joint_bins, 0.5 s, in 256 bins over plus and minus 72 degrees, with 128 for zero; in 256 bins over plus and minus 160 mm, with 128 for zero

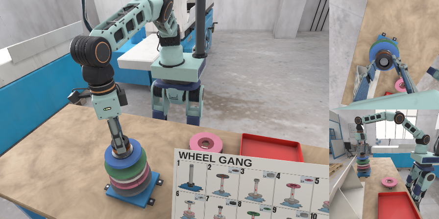R joints -18 54 -29 51 23 79 -132, 680 61 243, 1 0 -100, -79 -61 0, 53. Torso joints 441. Base. Camera 1015 385 662, -73 -34 -59, -36 93 -9

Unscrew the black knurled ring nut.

132 127 138 127 119 127 76 126 128 128 128 128
